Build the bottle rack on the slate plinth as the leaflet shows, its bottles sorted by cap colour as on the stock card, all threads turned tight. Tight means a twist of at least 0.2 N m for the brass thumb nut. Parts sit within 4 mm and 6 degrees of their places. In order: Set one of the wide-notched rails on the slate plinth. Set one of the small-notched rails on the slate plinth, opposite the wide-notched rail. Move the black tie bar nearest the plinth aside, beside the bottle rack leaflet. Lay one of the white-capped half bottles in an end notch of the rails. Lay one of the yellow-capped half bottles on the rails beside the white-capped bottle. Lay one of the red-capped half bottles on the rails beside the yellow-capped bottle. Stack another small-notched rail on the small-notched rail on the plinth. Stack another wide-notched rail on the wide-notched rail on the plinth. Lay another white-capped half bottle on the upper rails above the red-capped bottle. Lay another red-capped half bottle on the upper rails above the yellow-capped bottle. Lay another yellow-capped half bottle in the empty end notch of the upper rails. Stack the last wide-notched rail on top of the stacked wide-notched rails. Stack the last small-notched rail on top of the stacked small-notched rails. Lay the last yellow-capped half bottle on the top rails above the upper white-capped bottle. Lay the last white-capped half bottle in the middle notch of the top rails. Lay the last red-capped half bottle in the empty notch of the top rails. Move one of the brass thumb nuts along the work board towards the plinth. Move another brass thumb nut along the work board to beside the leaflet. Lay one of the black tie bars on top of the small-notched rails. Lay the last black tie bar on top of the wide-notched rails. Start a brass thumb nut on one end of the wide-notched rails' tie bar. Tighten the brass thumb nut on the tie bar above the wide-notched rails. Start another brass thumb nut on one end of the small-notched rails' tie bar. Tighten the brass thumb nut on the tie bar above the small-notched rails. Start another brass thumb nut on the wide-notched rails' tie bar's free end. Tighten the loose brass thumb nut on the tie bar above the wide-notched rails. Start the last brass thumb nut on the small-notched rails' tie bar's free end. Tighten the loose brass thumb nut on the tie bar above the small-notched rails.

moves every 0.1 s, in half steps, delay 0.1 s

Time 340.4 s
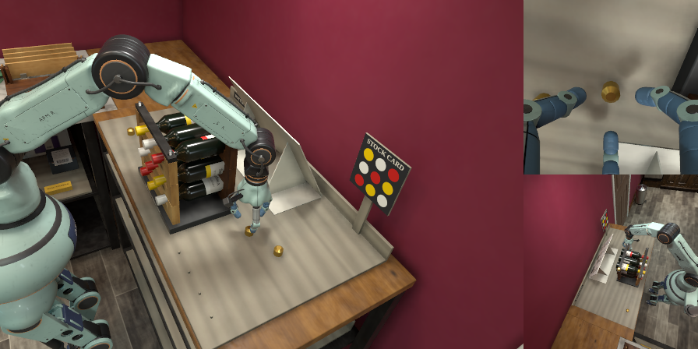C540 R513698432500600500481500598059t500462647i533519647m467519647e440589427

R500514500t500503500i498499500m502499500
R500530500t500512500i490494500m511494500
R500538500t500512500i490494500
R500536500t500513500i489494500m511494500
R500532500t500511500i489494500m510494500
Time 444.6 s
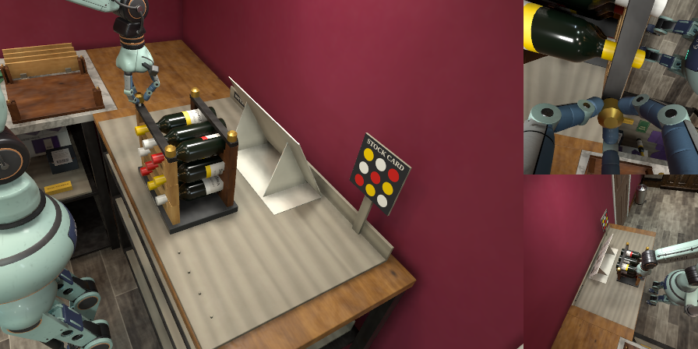C540 R428641488501600500404501473019t500483645i514509645m484509645e373550426

R500510500
hold
hold
R500498500m529484479
hold
R500498500500508500500
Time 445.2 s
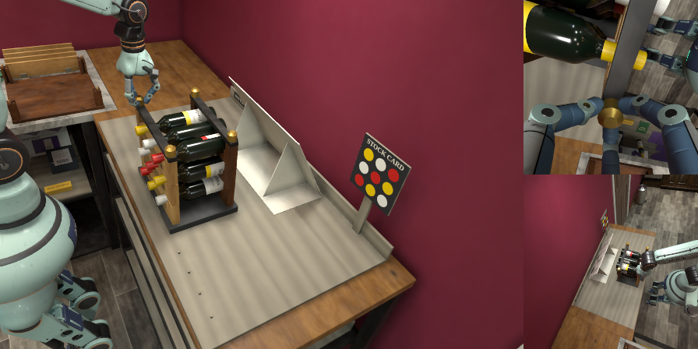C540 R428643488501600500404501473019t500483645i514509645m484509645e374550426

R500500500500544500500t500521488i473486481
R500502500500582500500
R500504500500600500500
R500504500500604500500
R502504500500606500500
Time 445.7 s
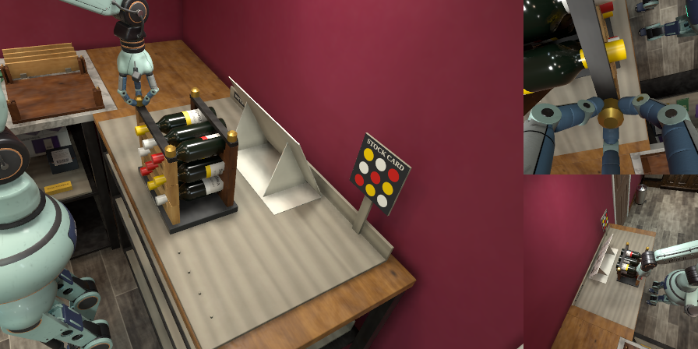C540 R428643487501600500414501550019t500483645i515509645m484510645e374550426

R502504500500606500500
R502504500500606500500
R502502500502606500500i472486480m529483479
R502502500502606500500
R502502500500604500500
